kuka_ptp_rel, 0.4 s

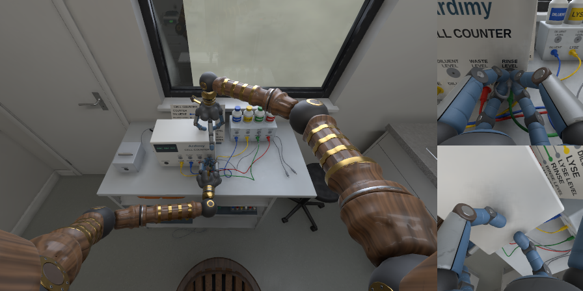R joints 10 78 -89 65 79 -84 138, 793 53 1067, 1 4 -100, 13 -99 -4, 26, tips 0 -22 168, 146 0 157, 0 23 167, -146 0 157. L joints 47 40 -127 96 -54 -76 -119, 679 53 921, 99 2 -14, 11 -71 70, 5, tips 0 13 178, 14 -1 178, 0 -12 178, -11 1 178. Torso joints 506. Base. Head 0 50. Camera 113 1 1745, 64 0 -77, 0 -100 0

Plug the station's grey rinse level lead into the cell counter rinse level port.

R: PTP_REL {A1 0.05, A2 0.01, A3 -0.02, A4 0.14, A5 -0.02, A6 -0.01, A7 0.10}
R: GRIP(25.5)
R: SET_thumb({thumb_x 0.0, thumb_y 4.6, thumb_z -4.0})
R: SET_middle({middle_x 1.0, middle_y -5.4, middle_z -2.7})
L: PTP_REL {A1 0.04, A2 0.01, A3 -0.06, A4 0.05, A5 -0.03, A6 -0.04, A7 0.00}
L: GRIP(0.0)
L: SET_middle({middle_x 0.0, middle_y 1.0, middle_z -0.5})
